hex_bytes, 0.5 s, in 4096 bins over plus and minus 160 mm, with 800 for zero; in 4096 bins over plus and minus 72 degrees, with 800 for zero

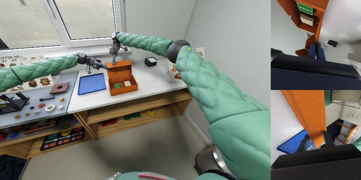R -183 352 703, -19 80 -57, 26 -52 -81, 47. L -227 394 694, 85 51 16, -27 14 95, 5. Base. Camera 1346, 0 68 73, 100 0 0

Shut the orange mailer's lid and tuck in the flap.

7FA7F780480380480293980680B8007FE807807C95800800800
